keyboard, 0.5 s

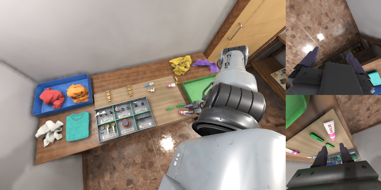R 351 840 266, -60 80 6, -9 0 -100, 41. L -316 752 -344, 0 100 0, -87 0 49, 94. Base. Camera 931, 0 90 43, 100 0 0

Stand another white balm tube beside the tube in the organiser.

R> d3 f21 w1 e1
